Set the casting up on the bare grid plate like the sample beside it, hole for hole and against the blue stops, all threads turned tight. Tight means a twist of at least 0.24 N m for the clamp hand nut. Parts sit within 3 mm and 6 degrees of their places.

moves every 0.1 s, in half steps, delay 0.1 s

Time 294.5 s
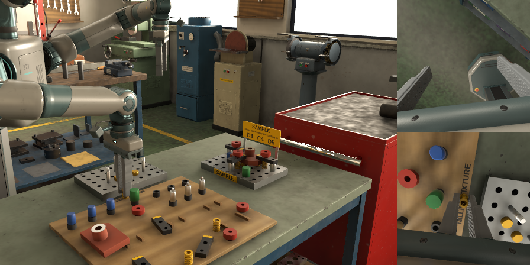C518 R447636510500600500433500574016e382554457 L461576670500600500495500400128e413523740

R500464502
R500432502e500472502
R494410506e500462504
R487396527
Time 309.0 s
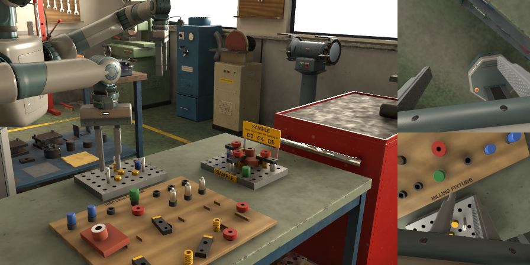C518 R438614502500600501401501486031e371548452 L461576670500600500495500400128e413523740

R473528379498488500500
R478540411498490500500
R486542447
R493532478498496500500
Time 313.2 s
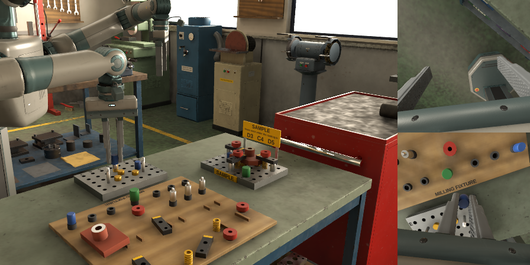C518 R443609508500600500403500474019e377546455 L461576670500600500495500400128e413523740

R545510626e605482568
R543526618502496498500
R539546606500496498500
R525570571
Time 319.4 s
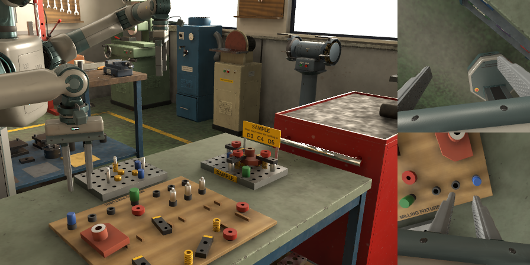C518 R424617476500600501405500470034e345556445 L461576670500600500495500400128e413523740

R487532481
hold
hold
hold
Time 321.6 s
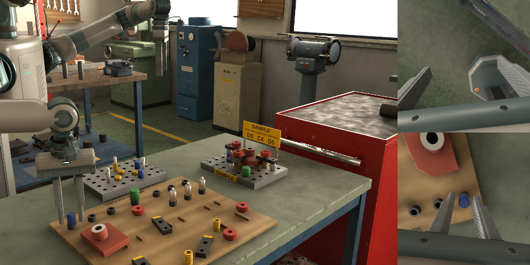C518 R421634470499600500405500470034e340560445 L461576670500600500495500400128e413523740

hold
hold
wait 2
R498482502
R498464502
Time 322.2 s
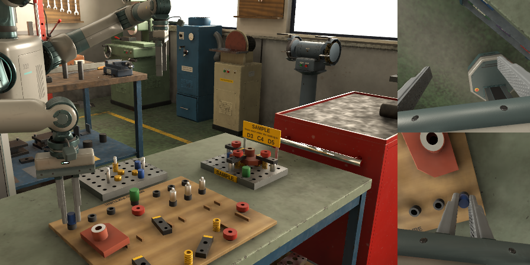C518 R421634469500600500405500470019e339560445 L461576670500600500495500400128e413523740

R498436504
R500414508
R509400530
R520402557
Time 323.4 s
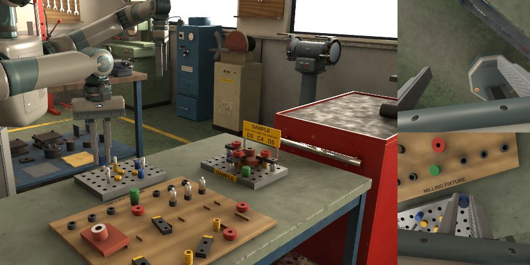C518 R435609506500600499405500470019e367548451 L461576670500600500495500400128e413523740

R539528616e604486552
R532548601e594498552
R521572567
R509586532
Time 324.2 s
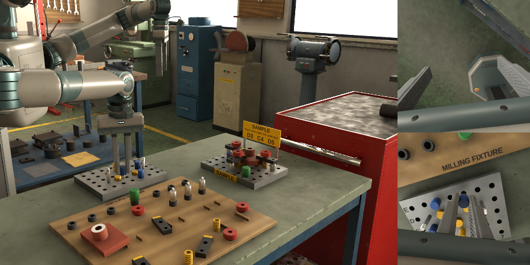C518 R443628528500600500405500470019e390550461 L461576670500600500495500400128e413523740

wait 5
R498498500
hold
hold
R498502500
R498506500
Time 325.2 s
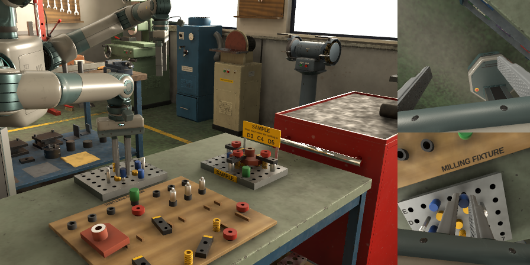C518 R443629528500600500405500470019e390551461 L461576670500600500495500400128e413523740

R498512500
R498516500
R498512500
hold
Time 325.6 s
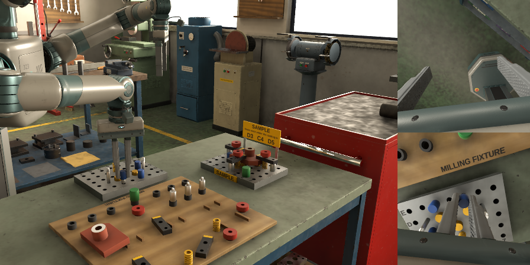C518 R443631528500600500405500470019e390552461 L461576670500600500495500400128e413523740

hold
hold
R498506500
R498512500
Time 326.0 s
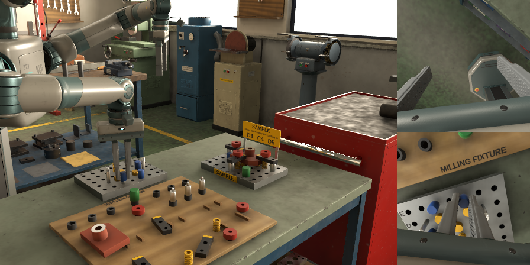C518 R443632528500600500405500470019e390552461 L461576670500600500495500400128e413523740

R498514500
R498512500500498500510
R498506500500498500506
hold
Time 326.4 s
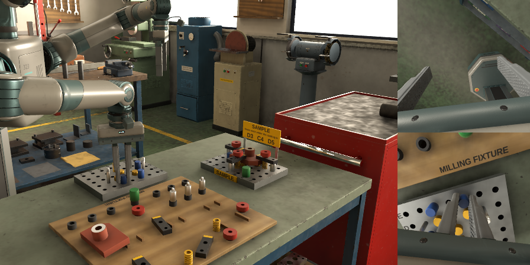C518 R443634528500600500405500469029e390553461 L461576670500600500495500400128e413523740

hold
R498494502
R498480502
R498460500
R498430498500500500503e498468502
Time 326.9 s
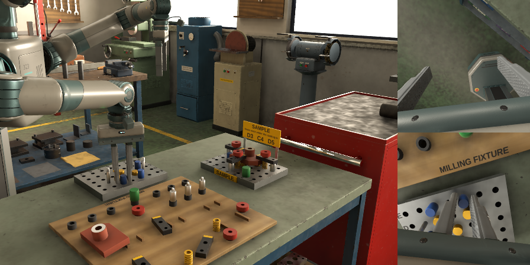C518 R443634528500600500405500469025e390553461 L461576670500600500495500400128e413523740

R502408492500500500508e494454502
R515406467e486462497
R527422439500502500506e476476489
R538452410e471492485
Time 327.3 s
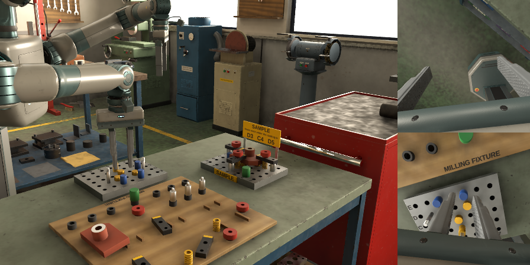C518 R444620526500600500405500469033e388547461 L461576670500600500495500400128e413523740

R546478396
R546506394
R542526404
R527540433
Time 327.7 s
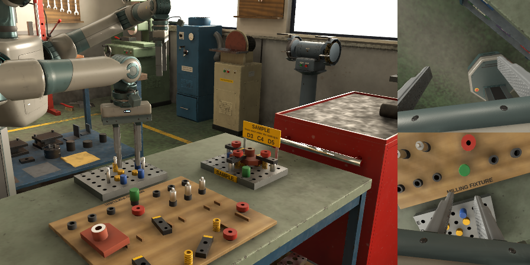C518 R451615510500600501405500470039e383547458 L461576670500600500495500400128e413523740

R514544463
R503530488
R500514498
hold
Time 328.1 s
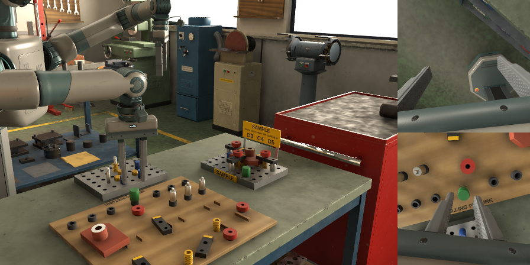C518 R455622500500600501405500470039e382550457 L461576670500600500495500400128e413523740

hold
hold
R496514502
R496528502
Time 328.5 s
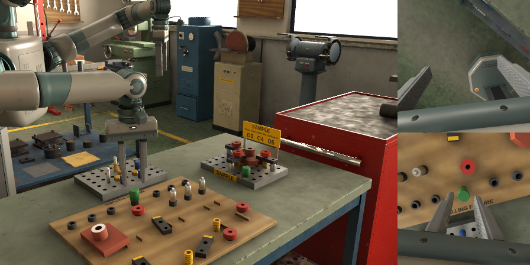C518 R455622500500600500405500470039e382550457 L461576670500600500495500400128e413523740

R496544502
R498548502
R498542502
R498532500e508508504
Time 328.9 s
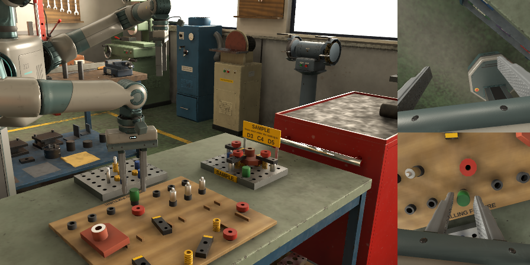C518 R455630501500600500405500470039e382553457 L461576670500600500495500400128e413523740

Re506498504
R498506502
hold
R498498502500498500477
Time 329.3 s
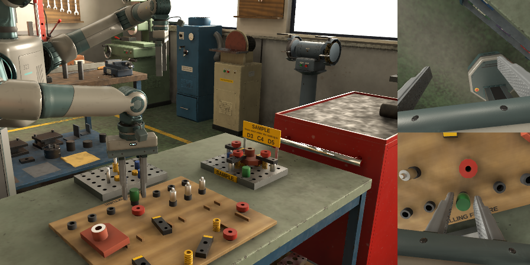C518 R455633501500600500405500470039e382553457 L461576670500600500495500400128e413523740

hold
hold
hold
hold
hold
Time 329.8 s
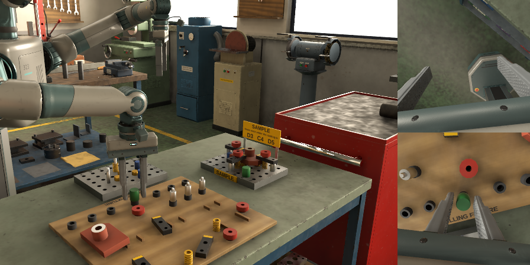C518 R455633501500600500405500469039e382553457 L461576670500600500495500400128e413523740

hold
hold
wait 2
R498482500
R498464500
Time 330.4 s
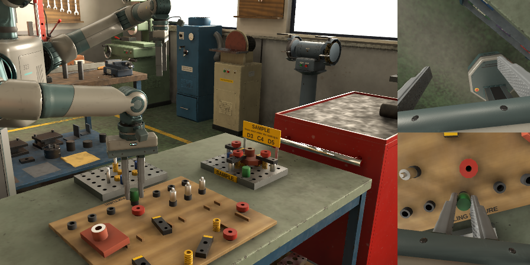C518 R455633501500600500405500469025e382553457 L461576670500600500495500400128e413523740

R498436502
R494414506
R481400523
R462402542
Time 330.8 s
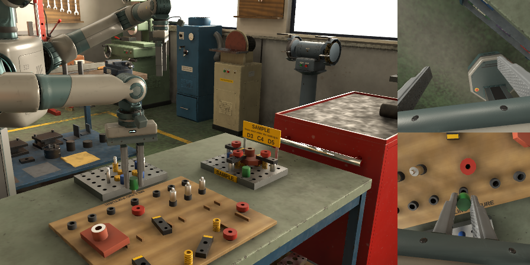C518 R455623501500600500405500469025e381551457 L461576670500600500495500400128e413523740

R441420567
R425444583
R416466594e506480506
R414482598e512478509
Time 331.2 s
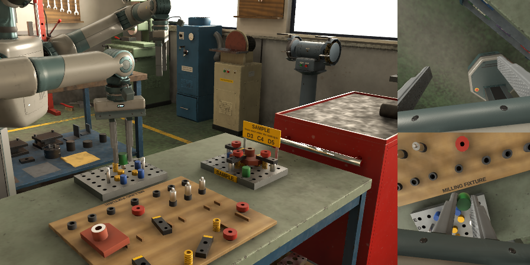C518 R445610512501600500405501469025e380546456 L461576670500600500495500400128e413523740

R412492600
R410500600
R410506600
R412512600
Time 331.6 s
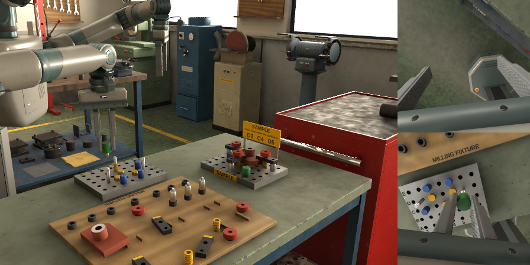C518 R430609529501600500405501469025e382543458 L461576670500600500495500400128e413523740

R418532592e551494532
R429552581e555502534
R452576552e545522526
R475586527
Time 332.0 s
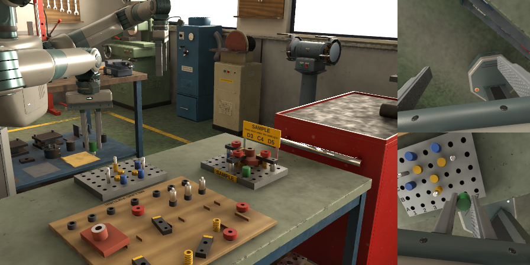C518 R417615544501600500405500469025e390541463 L461576670500600500495500400128e413523740

R490576508
R496554502
R498528500
hold
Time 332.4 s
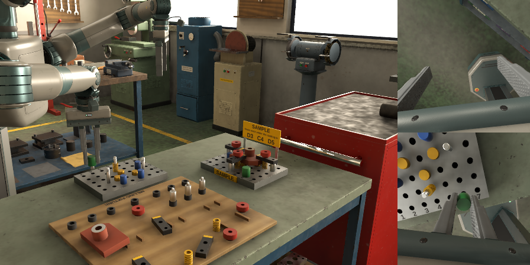C518 R415627546500600500405500469025e394548464 L461576670500600500495500400128e413523740

hold
hold
hold
R498502500
R498504500500502500500
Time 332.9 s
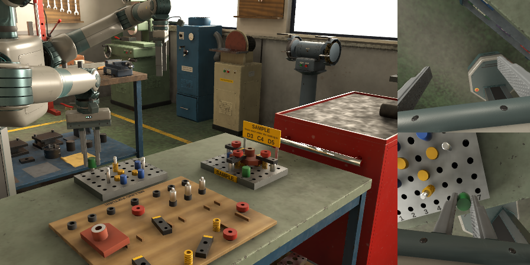C518 R415628546500600500405500469025e394549464 L461576670500600500495500400128e413523740

R498512500
R498516500
R498514500
hold
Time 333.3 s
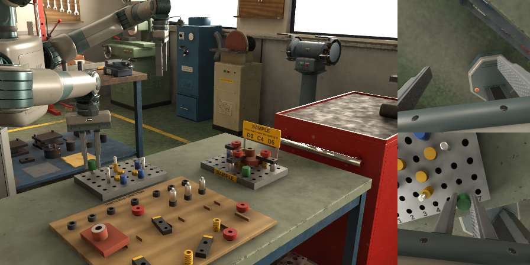C518 R415631546500600500405500470025e394550464 L461576670500600500495500400128e413523740

hold
hold
R498504500
R498510500
R498514500
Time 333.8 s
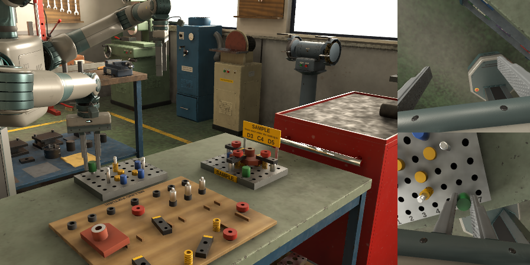C518 R415632546500600500405500470025e394551464 L461576670500600500495500400128e413523740

R498512500500500500510
R498506500500500500506
R498498502
R498480502
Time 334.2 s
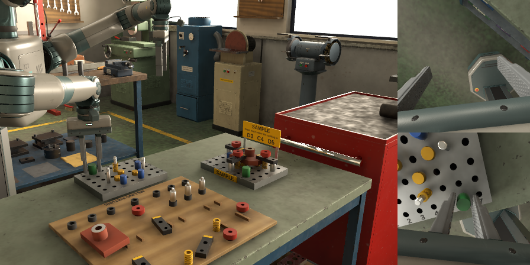C518 R415634546500600500405500470031e395552464 L461576670500600500495500400128e413523740

R498458500
R504428496e490456500
R514408489e482446495
R543412470
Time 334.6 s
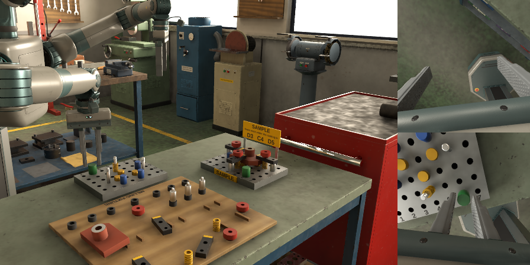C518 R416626546500600500405500470031e394549464 L461576670500600500495500400128e413523740

R570432451
R591460434
R601476428
R603488424e494504496
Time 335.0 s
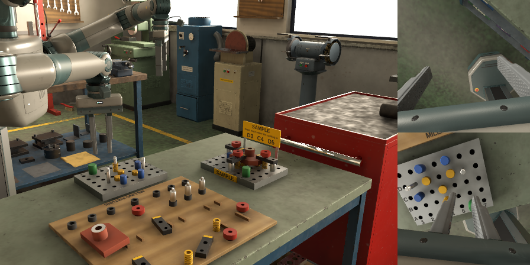C518 R428615537499600501405500470031e389543462 L461576670500600500495500400128e413523740

R605494426e504504502
R605498426e512502507
R605500426e518502511
R605500426
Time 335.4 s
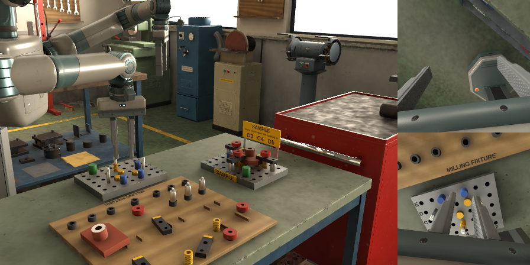C518 R447614524499600501405499470031e388544461 L461576670500600500495500400128e413523740

R607502425
R607504425
R605510426
R601520430
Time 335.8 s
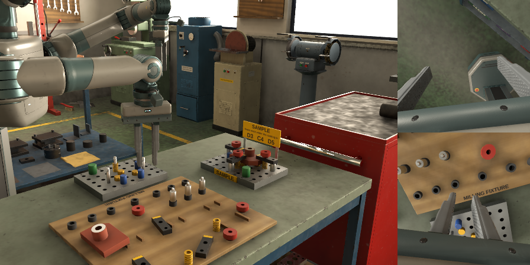C518 R465614511499600501405499470031e393545464 L461576670500600500495500400128e413523740

R593530436
R568538453
R541542472
R516532489
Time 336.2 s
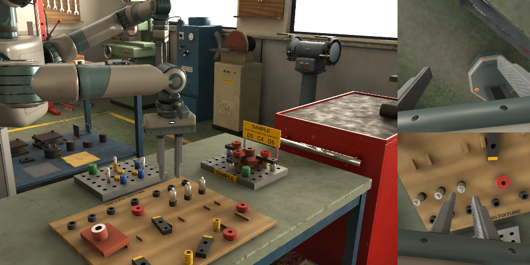C518 R480620501499600501405499470031e400548469 L461576670500600500495500400128e413523740

hold
hold
hold
hold
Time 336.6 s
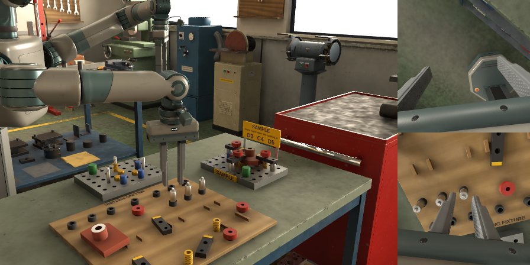C518 R482623500500600501405500470031e401550470 L461576670500600500495500400128e413523740

hold
R498498500
R498506500
R498520500e504504504
R498534500
R498544502
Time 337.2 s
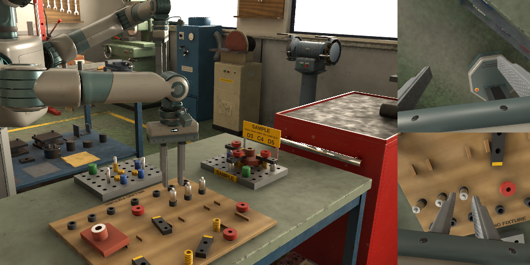C518 R482624500500600500405500470031e401550470 L461576670500600500495500400128e413523740

R498544502
R498534500
R498522500
hold
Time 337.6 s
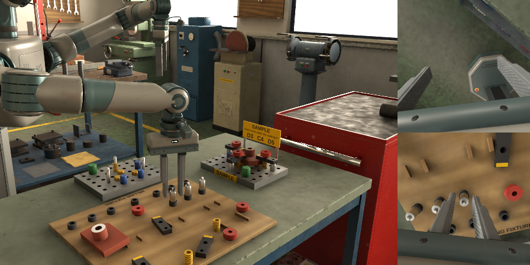C518 R482632500499600500405500470031e402553470 L461576670500600500495500400128e413523740

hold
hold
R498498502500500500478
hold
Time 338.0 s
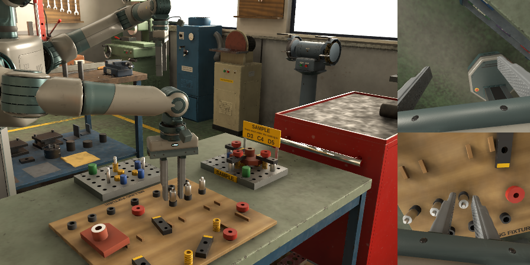C518 R482633500500600500405500470031e402554470 L461576670500600500495500400128e413523740

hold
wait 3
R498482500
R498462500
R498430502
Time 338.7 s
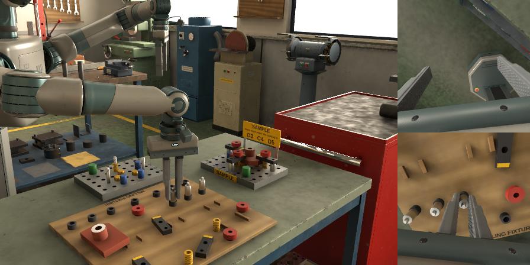C518 R482633500499600500405499470017e402554470 L461576670500600500495500400128e413523740

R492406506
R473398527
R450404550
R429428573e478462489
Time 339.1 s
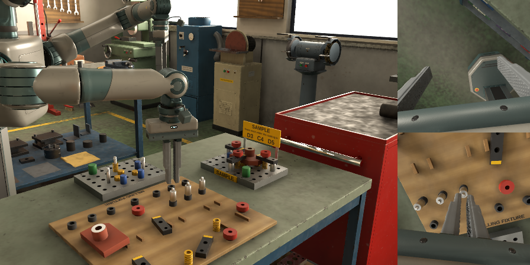C518 R480619501500600500405500470008e401548469 L461576670500600500495500400128e413523740

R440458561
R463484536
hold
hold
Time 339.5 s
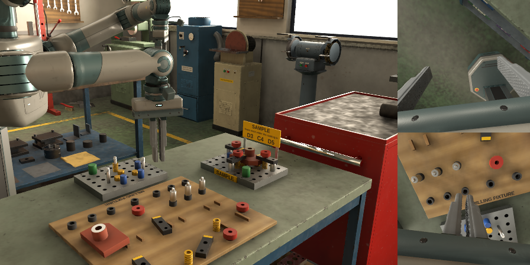C518 R471610511500600500405500470008e397543467 L460576670500600500495500400128e413523740

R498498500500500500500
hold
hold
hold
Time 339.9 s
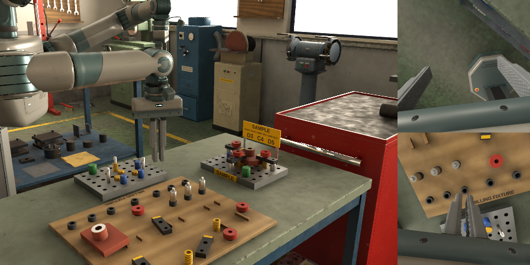C518 R471610511500600500405500470008e397543467 L461576670500600500495500400128e413523740

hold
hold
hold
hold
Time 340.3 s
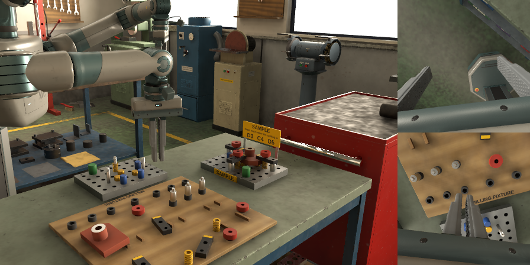C518 R471610511500600500405500470008e397543467 L461576670500600500495500400128e413523740

hold
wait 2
R510508490500500500523
R521520475500500500540
R538538458500500500540
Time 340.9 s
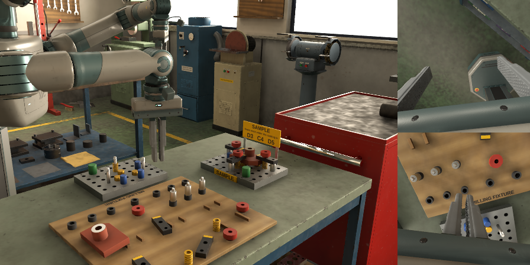C518 R471610511500600500405500470019e397543467 L461576670500600500495500400128e413523740

R548546448500500500516
R546544450
R536534460
R521518477
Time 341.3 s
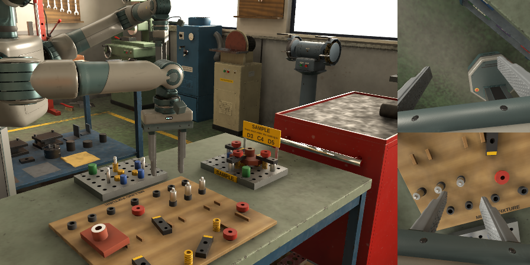C518 R479618503499600501405499470064e400547469 L461576670500600500495500400128e413523740

hold
hold
hold
hold
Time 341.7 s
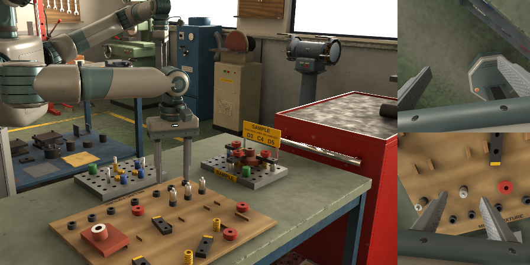C518 R482620500499600500405500470064e401548470 L461576670500600500495500400128e413523740

R498516502500500498467
R498534502
R498552500500500500500
R498558500
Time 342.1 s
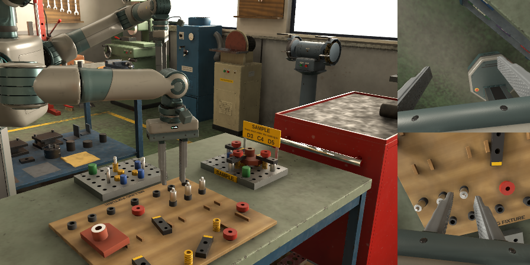C518 R482623500500600500405500470031e401550470 L461576670500600500495500400128e413523740

R498552500
R498538502
R498520502
hold
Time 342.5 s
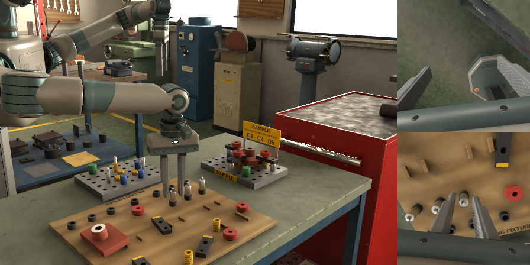C518 R482632500500600500405500470031e402554470 L461576670500600500495500400128e413523740

hold
R498498500500500500478
hold
hold
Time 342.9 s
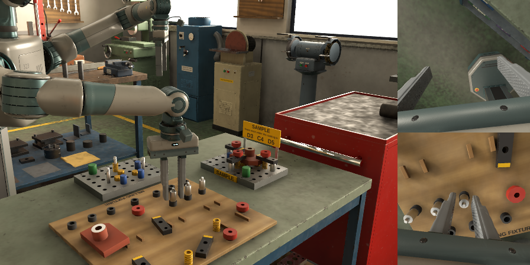C518 R482633500500600500405500470029e402554470 L461576670500600500495500400128e413523740

hold
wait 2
R498482500
R498462500
R496430502e500464504
